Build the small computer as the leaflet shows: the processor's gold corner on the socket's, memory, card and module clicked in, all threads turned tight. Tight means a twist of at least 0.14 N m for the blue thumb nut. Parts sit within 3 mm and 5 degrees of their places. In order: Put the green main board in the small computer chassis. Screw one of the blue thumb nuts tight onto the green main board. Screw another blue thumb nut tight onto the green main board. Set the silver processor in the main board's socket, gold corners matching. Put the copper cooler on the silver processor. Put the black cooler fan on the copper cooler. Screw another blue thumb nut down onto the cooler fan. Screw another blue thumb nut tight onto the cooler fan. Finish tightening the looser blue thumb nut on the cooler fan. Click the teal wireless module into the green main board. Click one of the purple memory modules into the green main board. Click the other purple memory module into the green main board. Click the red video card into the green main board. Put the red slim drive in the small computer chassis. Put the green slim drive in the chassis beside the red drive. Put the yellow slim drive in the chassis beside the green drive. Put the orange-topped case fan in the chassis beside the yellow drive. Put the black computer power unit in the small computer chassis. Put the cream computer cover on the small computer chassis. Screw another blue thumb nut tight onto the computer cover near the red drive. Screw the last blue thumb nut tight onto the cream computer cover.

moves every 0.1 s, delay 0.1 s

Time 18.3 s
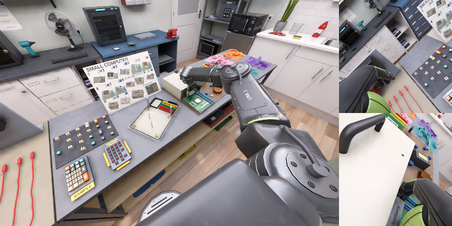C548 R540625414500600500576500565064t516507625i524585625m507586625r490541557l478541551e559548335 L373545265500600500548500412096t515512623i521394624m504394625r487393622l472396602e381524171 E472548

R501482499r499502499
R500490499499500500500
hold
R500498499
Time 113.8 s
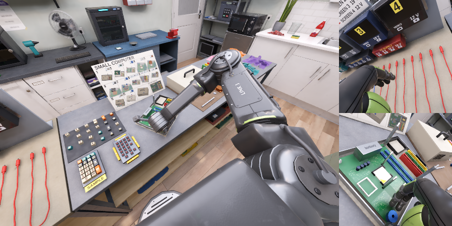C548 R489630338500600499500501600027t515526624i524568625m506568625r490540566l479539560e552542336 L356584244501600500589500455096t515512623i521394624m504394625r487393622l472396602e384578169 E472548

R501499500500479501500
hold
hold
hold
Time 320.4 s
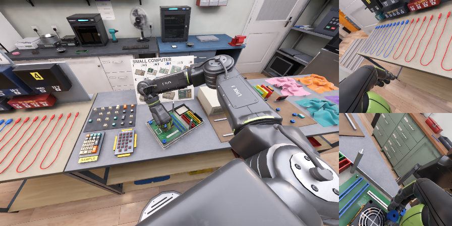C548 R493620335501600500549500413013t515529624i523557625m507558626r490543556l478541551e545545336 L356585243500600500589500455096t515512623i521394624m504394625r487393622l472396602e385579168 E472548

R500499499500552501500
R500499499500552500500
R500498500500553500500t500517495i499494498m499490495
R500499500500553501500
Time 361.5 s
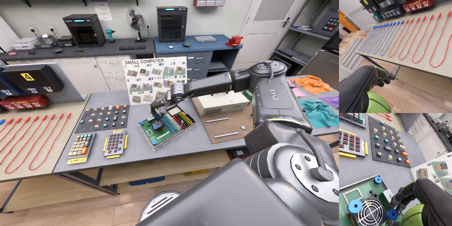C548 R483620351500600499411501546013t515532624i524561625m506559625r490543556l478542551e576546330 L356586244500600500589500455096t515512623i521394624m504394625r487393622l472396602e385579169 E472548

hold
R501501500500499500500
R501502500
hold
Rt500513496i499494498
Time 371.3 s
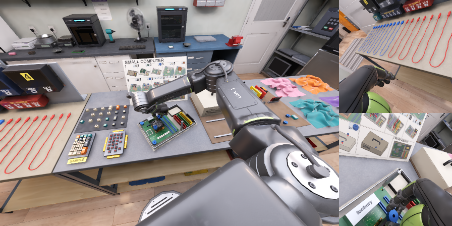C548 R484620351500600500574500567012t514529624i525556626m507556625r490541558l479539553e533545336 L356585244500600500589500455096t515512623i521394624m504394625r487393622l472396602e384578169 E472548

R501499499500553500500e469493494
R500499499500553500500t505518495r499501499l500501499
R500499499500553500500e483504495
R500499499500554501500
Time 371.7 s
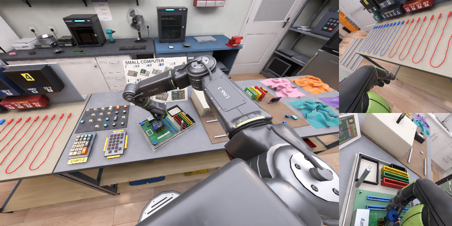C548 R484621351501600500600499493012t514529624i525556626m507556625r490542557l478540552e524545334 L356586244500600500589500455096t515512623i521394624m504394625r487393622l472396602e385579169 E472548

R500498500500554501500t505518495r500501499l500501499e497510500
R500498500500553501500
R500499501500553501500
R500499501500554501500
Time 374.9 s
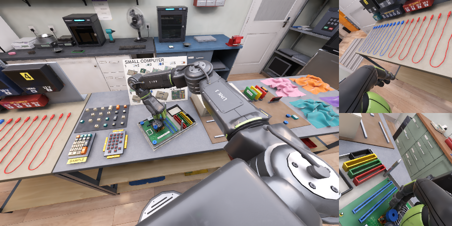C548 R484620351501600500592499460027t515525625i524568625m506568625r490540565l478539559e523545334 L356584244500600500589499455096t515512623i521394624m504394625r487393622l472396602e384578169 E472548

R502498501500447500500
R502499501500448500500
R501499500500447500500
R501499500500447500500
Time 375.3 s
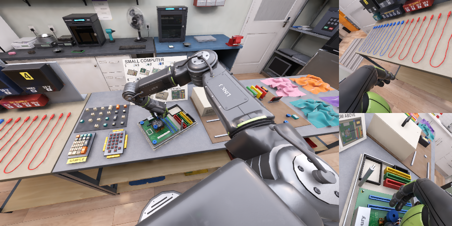C548 R484620351500600500592500539027t515525625i524568625m506568625r490540566l478539559e529538334 L356584244501600500589500455096t515512623i521394624m504394625r487393622l472396602e384578169 E472548

R501499500500448500500e525484502
R501499500500448500500
R500500500500448501500e539494502
R500500500500447501500e548502501
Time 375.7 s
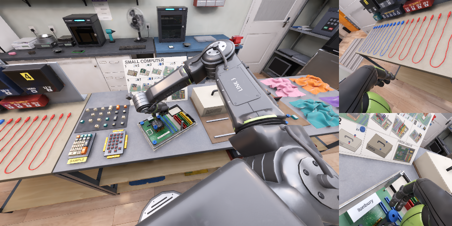C548 R484620352501600499535500594027t515525625i524568625m506568625r490540566l478539559e543533335 L356585244501600500589500455096t515512623i521394624m504394625r487393622l472396602e385579169 E472548

R501499500500448501500e551509498
R501499500499448500500e554514495
R501499500500448501500
R501499500500449501500e538502491
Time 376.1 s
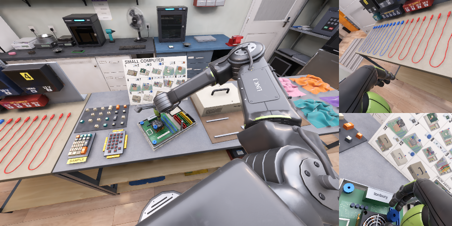C548 R483620351501600499455502589027t515525625i524568625m506568625r490540566l478539559e564536333 L356585244501600500589500455096t515512623i521394624m504394625r487393622l472396602e384578169 E472548

R501499500500456501500e524502493
R500498501499465501500
R500499502499479501500
R500498502500492501500
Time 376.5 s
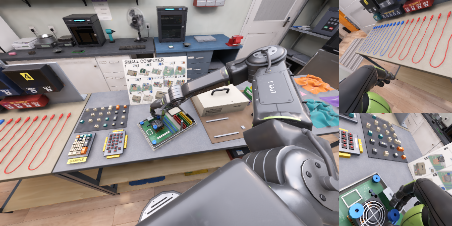C548 R483620351501600499412501547027t515525625i524568625m506568625r490540566l478539559e570534331 L356585244500600500589500455096t515512623i521394624m504394625r487393622l472396602e384578169 E472548

hold
hold
hold
hold
R501499500500501501500t500506500i500495500m500495500e503505500
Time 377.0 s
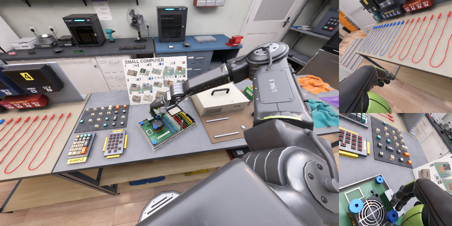C548 R483620351501600499410501544027t515525625i524568625m506568625r490540566l478539559e570534331 L356585244500600500589500455096t515512623i521394624m504394625r487393622l472396602e384578169 E472548

Re505508500
R502499499500501500500t500501500i500495500m500494500
R501499500500502500500i500495500m500494500e503506500
R500499500500502500500i500495500m500494500
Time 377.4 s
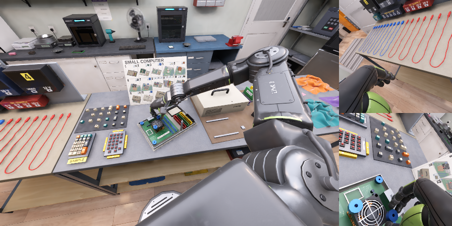C548 R483620351500600499411501546019t515528625i524563625m506562626r490540566l478539559e572538331 L356585244500600500589500455096t515512623i521394624m504394625r487393622l472396602e384579169 E472548

Ri500495500m500494500
R501499499501501500500i500494500m500499500
R501499499500504500500t500504499i500499499m500498499
R502500499500514500500t501511498i499497499m499496498r500500499l501500499
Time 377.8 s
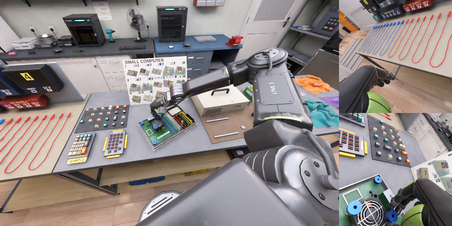C548 R483620351500600499412501548016t515526625i524558626m507558626r490540566l478539559e572538331 L356585244500600500589500455096t515512623i521394624m504394625r487393622l472396602e385579169 E472548

R502500499500527500500t502517496i499495498m499492497r500500497l501500497
R502499499500540500500t502515496i499494498m499492496
R501499500500548500500t502515496i498492497m500491496r500500497l501500497
R501499500500552500500t502516495m500490495r500500497l501500498
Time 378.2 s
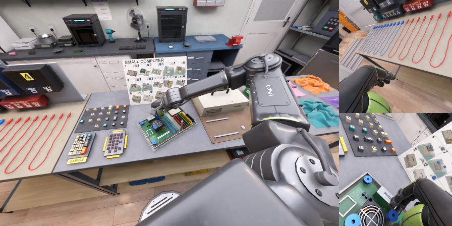C548 R483620351500600499444501583014t514529624i524558626m506558626r490540563l479539557e567544334 L356585244500600500589500455096t515512623i521394624m504394625r487393622l472396602e384579169 E472548

R501499500501553500500t503517495i498492497l500500498
R501499500501553499500r500500497l500500498
R501499499500553499500l500500498
R501499499500553499500r500501497l500501498
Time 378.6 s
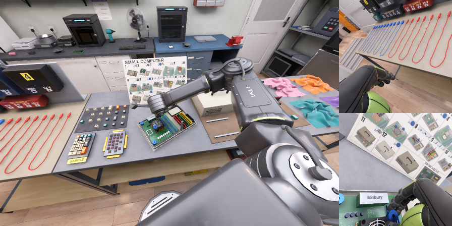C548 R484620352500600500521500598014t514529625i523558625m507557625r490540560l479539554e548548337 L356585244500600500589500455096t515512623i521394624m504394625r487393622l472396602e384579169 E472548

R502499499499553499500e457500499 Le500501500
R502499499499552500500e457484496
R501499499500552500500r500501498l500501499e460480494
R501499499500553499500e466488493
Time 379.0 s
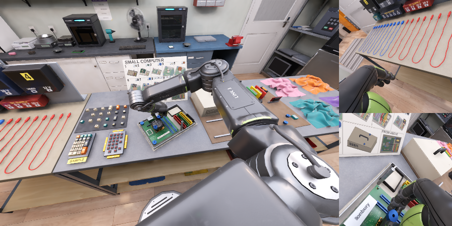C548 R484621351500600500585500553014t514529624i523558625m507557625r490541558l479540552e531545336 L356585244500600500589500455096t515512623i521394624m504394625r487393622l472396602e385579169 E472548

R501498499500554500500e472496494
R501498499500553500500r499501499l500501499
R500499500500553501500e491511498
R500499500500554501500
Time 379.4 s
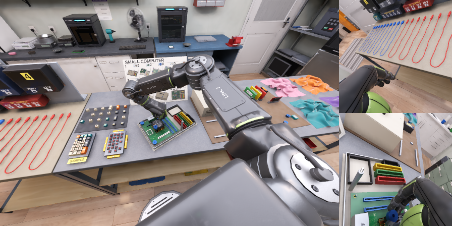C548 R484621351501600500597499475014t515529624i523558625m507558626r490542556l478542551e524546334 L356585244500600500589500455096t515512623i521394624m504394625r487393622l472396602e385579169 E472548

R500498499500553501500
R500498500500553501500
R500499500500553501500
R500499500500553501500
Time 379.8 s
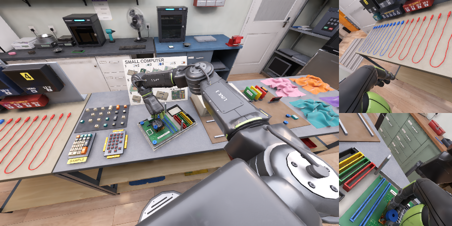C548 R484620350502600500549499413014t515529624i523558625m507558626r490542556l478542551e529551335 L356585244500600500589500455096t515512623i521394624m504394625r487393622l472396602e385579169 E472548

R501498500500554501500
R501498501500554502500
R501498501500554502500
R501498501500554501500
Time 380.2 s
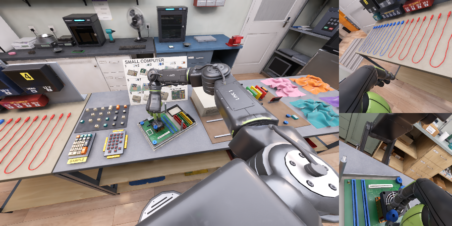C548 R484620350502600500471500404014t515529624i523558625m507558626r490542556l478542551e548551337 L356585243501600500589499455096t515512623i521394624m504394625r487393622l472396602e385579169 E472548

R501498501500552501500
R501498501501547501500
R501498501501539501500
R501498500500522502500
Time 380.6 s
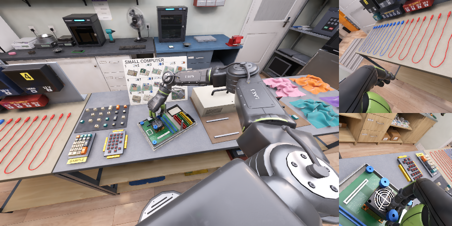C548 R483620351502600500414502448014t515529624i523558625m507558626r490542556l478542551e565548334 L356585243501600500589500455096t515512623i521394624m504394625r487393622l472396602e385579169 E472548

hold
R501498500500502501500
hold
Rt502512497i499494498m499493497r500501500
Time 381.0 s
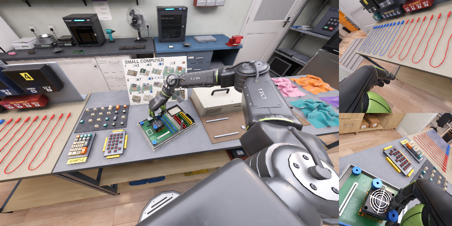C548 R483620351501600499408500460014t515529624i523558625m507558626r490542556l478542551e567547333 L356585243501600500589499455096t515512623i521394624m504394625r487393622l472396602e385579169 E472548

hold
hold
R502498500
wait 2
R502498500500499500500t501510497i499495498m500494497
R502498500500496500500t500503499i500498499m500498499
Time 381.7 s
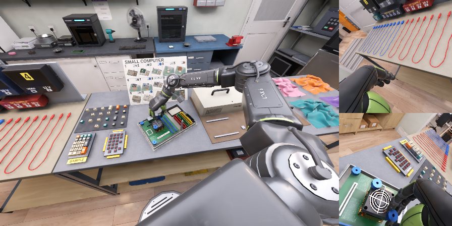C548 R483620351501600499409500460014t515529624i524559626m506558626r490543556l478542551e567547334 L356585244500600500589500455096t515512623i521394624m504394625r487393622l472396602e385579169 E472548

R501498499500486500500t500499500i500501500m500501500
R501498499500473500500t500497500i500503500m500503500
R502499499500460500500t500495500i500504500m500505500e466504507
R502499499500451500500t500495500i500509499m500510499r500498504l501498502
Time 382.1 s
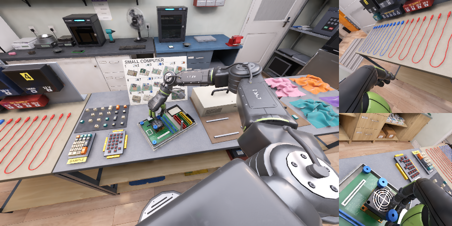C548 R483620351501600499431500428020t515526624i524562626m506562626r490543556l478542551e558549336 L356585244500600500589500455096t515512623i521394624m504394625r487393622l472396602e384579169 E472548

R501499499500448500500t500499500i500507500r500499503l500499503
R501499498500447500500i500504500m500504500r500498507l501498506
R501499498500447500500r500500504l500499503
R502499499501447499500t500501500i500499500m500499500r500500504l501498503
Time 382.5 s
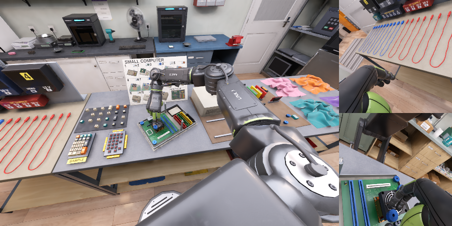C548 R484620350500600499504499400029t515525624i524569625m506569626r490541562l478540556e537551336 L356585243500600500589500455096t515512623i521394624m504394625r487393622l472396602e385579169 E472548

R503500499501447499500r500500502l501499503
R502499500501447499500r500500502
R502499501501447499500r500500502
R502499501501447500500e485487497
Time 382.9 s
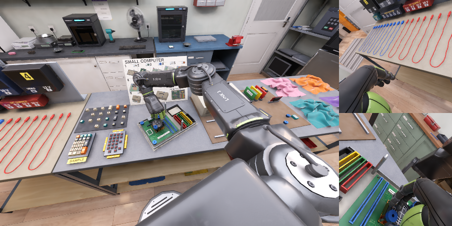C548 R484620351500600499575499434027t515525624i524568625m506568625r490541565l479539559e525549334 L356585243501600500589499455096t515512623i521394624m504394625r487393622l472396602e385579169 E472548

R502500500500447500500r500499501
R502499500500447500500
R502499500501447500500
R502499501501447500500
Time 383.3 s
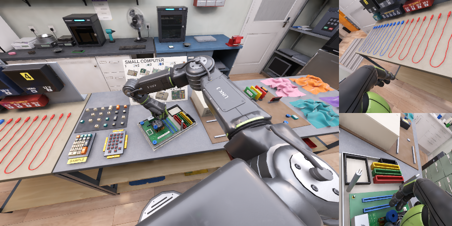C548 R484620351500600500600500510027t515525624i524568625m506568625r490540566l479539559e526543334 L356585244501600500589500455096t515512623i521394624m504394625r487393622l472396602e385579169 E472548

R501499501500448500500
R501499500500448500500
R501499500500448500500e523482501
R500499500500448500500
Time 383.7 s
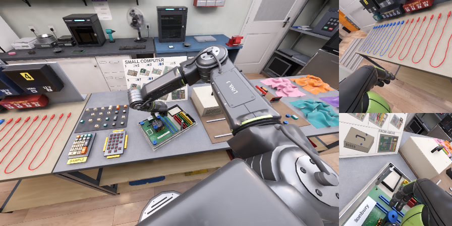C548 R484620352500600500561500579027t515525624i524568625m506568625r490540566l479539559e535535335 L356585244501600500589500455096t515512623i521394624m504394625r487393622l472396602e385579169 E472548

R500499500500447500500
R501500500500448500500e547503501
R501499499500448501500e555513499
R501499500500448501500
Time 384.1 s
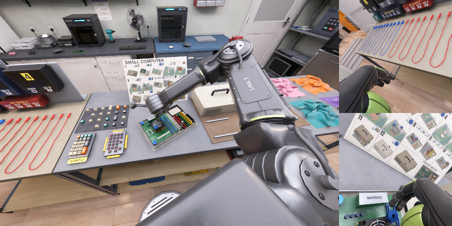C548 R483620351501600499485501599027t515525624i524568625m506568625r490540566l479539559e554535335 L356585244501600500589500455096t515512623i521394624m504394625r487393622l472396602e385579169 E472548

R501499500500448501500
R501499500499449500500e533499491
R500499500499456500500e523500493
R500499501500464502500
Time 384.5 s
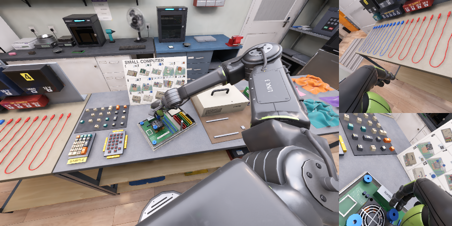C548 R483620351502600499421502561027t515525624i524568625m506568625r490540566l479539559e569535332 L356585244500600500589500455096t515512623i521394624m504394625r487393622l472396602e384579169 E472548

R501498502500478502500
hold
hold
hold
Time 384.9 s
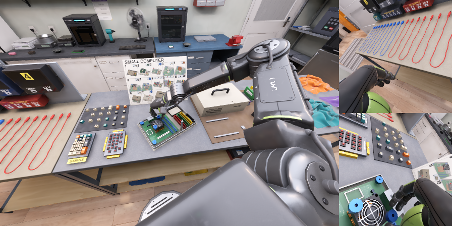C548 R483620351500600499410501544027t515525624i524568625m506568625r490540566l479539559e569532331 L356585244500600500589500455096t515512623i521394624m504394625r487393622l472396602e384579169 E472548

hold
hold
R501500500
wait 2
Rt500504500i500496500m500497500
R501499499500501500500t500505500i500495500m500495500e503504500
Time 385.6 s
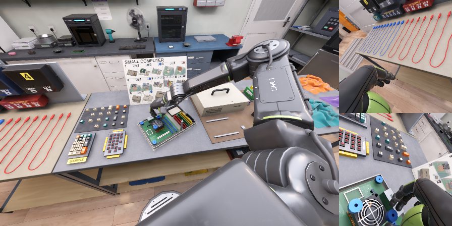C548 R483620351500600499411501545027t515525624i524568625m506568625r490540566l479539559e569532331 L356585244500600500589500455096t515512623i521394624m504394625r487393622l472396602e384579169 E472548

Rt500505500i500495500e505507500
R501500499500501500500t500499500i500495500m500495500
R500499500500501500500t500499500i500495500m500495500e502507501
R501499500500502500500i500494500m500495500e505508500
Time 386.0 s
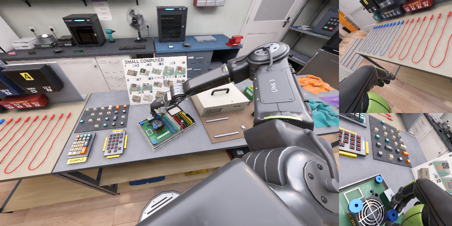C548 R483620351500600499411501546019t514528625i524561626m506562625r490540566l479539559e570535331 L356585244500600500589500455096t515512623i521394624m504394625r487393622l472396602e384578169 E472548

Ri500494500m500495500e503509500
R501500499500503500500i500499500m500495500
R502500499500514500500t501506499i499497499m500499499
R502500499500527500500t501513497i498495498m500497498r500500498l500501499
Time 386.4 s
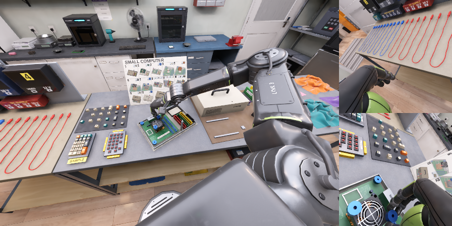C548 R483620351501600499414501551016t514526625i524558626m506558626r490540566l479539559e572539331 L356585244500600500589500455096t515512623i521394624m504394625r487393622l472396602e385579169 E472548

R502500499500540500500t502519495i498491497m500493496r500500497l500500497e488518506
R502500500501549500500i498490496m500491496r500500497
R502500501501552500500r500500497l501500497
R502499500500553500500r500500497e456507509
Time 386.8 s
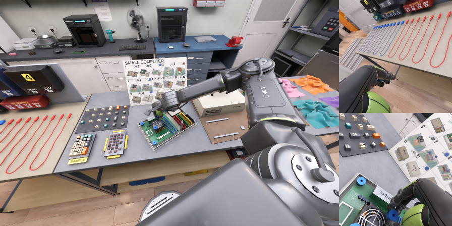C548 R483622351500600499461501592012t514530624i524557626m507558625r490540563l479539556e563547335 L356586244500600500589500455096t515512623i521394624m504394625r487393622l472396602e385580169 E472548

R502499500500553500500t503516495m499492496r500500497l501501498
R502499500500553499500t504517495i498492497r500500497l500501498
R502499499500554499500
R502499499500552499500r500501497l500501498e457500500
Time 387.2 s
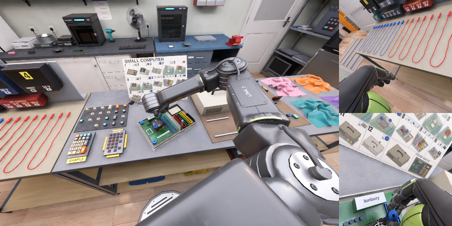C548 R484619352500600500540501592012t514530624i524557625m506558625r490540559l479540554e544548337 L356584244500600500589500455096t515512623i521394624m504394625r487393622l472396602e384578169 E472548

R502500499499553499500e456484496 Le502498499
R502499499500553499500e461481494
R502498499501553500500r500501499l500501499e469490494
R502499499500552500500e476495494
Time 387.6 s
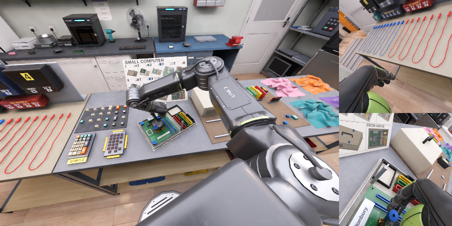C548 R484621351501600500594499534012t514530624i525557625m506558625r490541557l479541552e528544335 L356585244501600500589499455096t515512623i521394624m504394625r487393622l472396602e385578169 E472548

R502499499500552500500
R501498499500553500500r499501499e491509497
R501499499500552501500
R501499499500551501500
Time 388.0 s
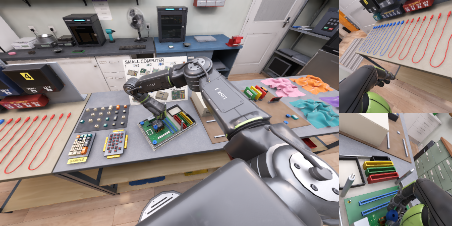C548 R484620351501600500589499455012t514530624i525557625m506558625r490542556l478542551e524546334 L357584244500600500589500455096t515512623i521394624m504394625r487393622l472396602e385578169 E472548

R501499499500552500500
R501499499500552500500
R501499500500552501500
R501499500501553501500
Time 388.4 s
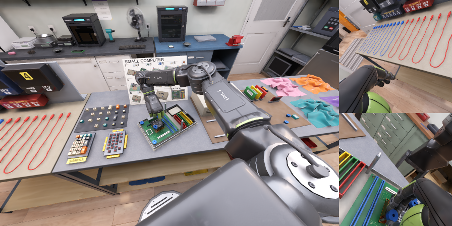C548 R484620350501600499530499405012t514530624i525557625m506558625r490542556l478542551e533550336 L356584243501600500589500455096t515512623i521394624m504394625r487393622l472396602e385578169 E472548

R501499500501553500500
R501499500500553500500
R501499500500553501500
R501499500501551501500
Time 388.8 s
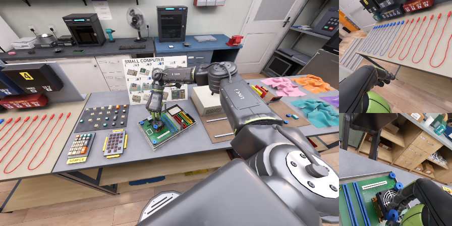C548 R483620351502600499451500413012t514530624i525557625m506558625r490542556l478542551e553549336 L356584244501600500589500455096t515512623i521394624m504394625r487393622l472396602e384578169 E472548

R501498501501545501500
R501498500501537501500t505516495i497490496r500501499
R501498500501522501500
hold
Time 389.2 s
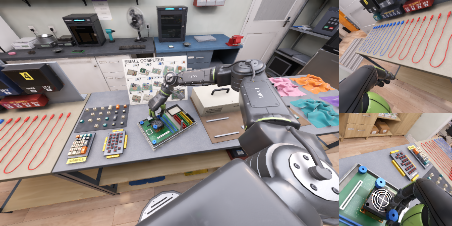C548 R483620351501600499409501458012t515530624i524557626m506558625r490543556l478542551e566546334 L356584244500600500589500455096t515512623i521394624m504394625r487393622l472396602e384578169 E472548

Rt503513496i498491497m500494497
hold
hold
Rt502514496
hold
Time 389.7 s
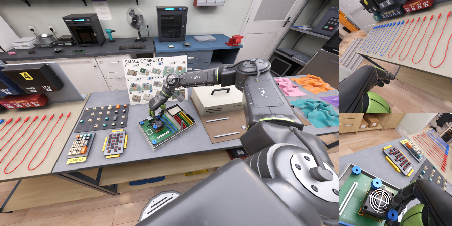C548 R483620351501600500408500460012t516530624i524558626m506558625r490543556l478542551e567546334 L356584244500600500589500455096t515512623i521394624m504394625r487393622l472396602e384578169 E472548

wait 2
Rt501507498i499495498m500497498
R501498499500497500500t501500500i500499500m500499500
R501498499500486500500t500498500i500502500m500502500
R502498499500472500500t500496500i500504500m500504500
R502499498500460500500t499493500i500511500m500509500r500499502l500499502
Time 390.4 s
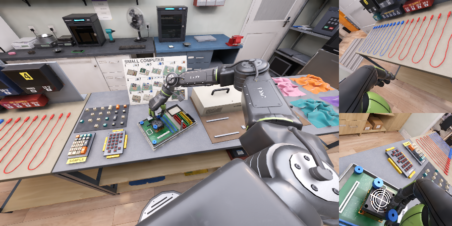C548 R483619351501600500416501446017t516528624i525560626m506560625r490543556l478542551e562548335 L356584244500600500589500455096t515512623i521394624m504394625r487393622l472396602e384578169 E472548

R501500498500451500500t499495500i499509499m500509500r500497503l501497503
R501500498500447500500t499500500i499505499m500505500r500498506l500498505
R501499499500447499500r500499504
R502499499500447499500i500499500l500500502
